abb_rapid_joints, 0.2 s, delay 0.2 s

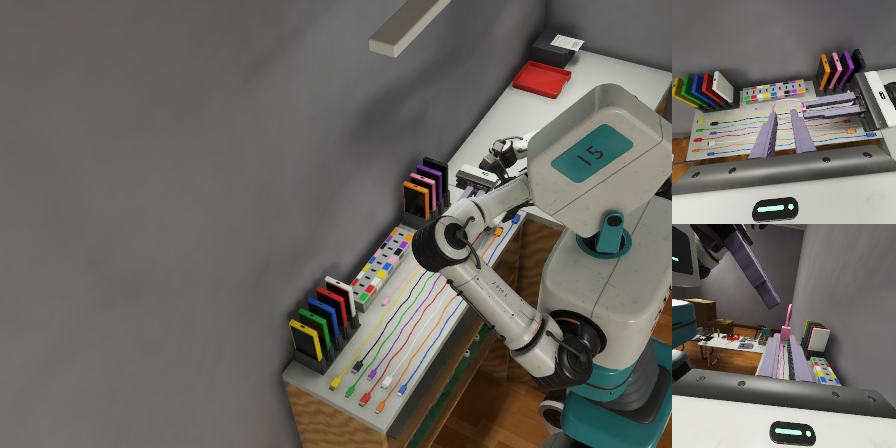R joints 81 65 -102 101 4 54 -112, 433 -98 193, 0 100 -3, 100 0 0, 15. L joints 130 4 -94 115 -92 87 111, 400 -44 256, 64 0 -77, 0 -100 0, 25. Torso joints 353. Base. Camera -139 1036 1544, 44 -53 -72, -83 -55 -11
T_ROB_R: MoveAbsJ [81.3,65.2,-102.0,101.4,4.1,53.5,-112.0], vmax, fine, tool0;
T_ROB_R: g_MoveTo 14.9;
T_ROB_L: MoveAbsJ [129.9,3.9,-93.8,114.7,-91.7,86.7,110.8], vmax, fine, tool0;
T_ROB_L: g_MoveTo 24.9;
Set_torso [352.7];
Set_base [0.0,0.0,0.0];

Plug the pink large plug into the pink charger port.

T_ROB_R: MoveAbsJ [78.3,64.1,-101.0,101.8,6.1,52.8,-115.4], vmax, fine, tool0;
T_ROB_R: g_MoveTo 0.0;
T_ROB_L: MoveAbsJ [126.5,-2.4,-97.2,108.7,-95.8,84.2,111.5], vmax, fine, tool0;
